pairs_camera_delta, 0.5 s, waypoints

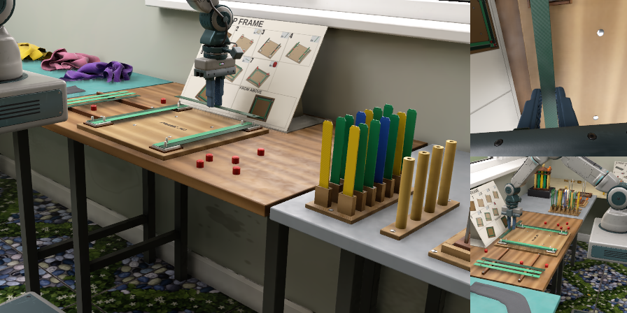R -56 -148 1640, -3 95 31, -70 20 -69, 18. Base. Camera 422, 3 -95 -31

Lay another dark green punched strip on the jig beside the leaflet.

position x=-1 y=+16 z=+5 rotation rx=+0.0 ry=+0.1 rz=+0.0 grip=-18 | base forward=+0 left=+0 turn_left=+0.0
